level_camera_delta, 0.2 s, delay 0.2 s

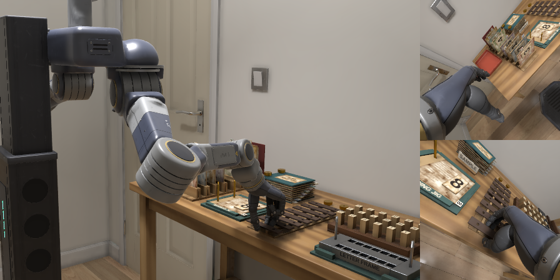R 148 427 1154, 2 100 2, 77 -3 64, 29, tips 15 25 124, 23 69 126, 6 69 125, -10 40 66, -21 39 60. L -266 184 1585, -10 99 -7, -92 -12 -37, 96, tips 15 12 123, 21 -106 124, 4 -106 125, -13 -107 122, -28 -104 102. Base. Camera 443, 0 18 98, 100 -2 0

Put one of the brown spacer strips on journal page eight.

R499501499500500500498t500501500i500497500m500498500r500500500l500500500 L500500500 B500500500
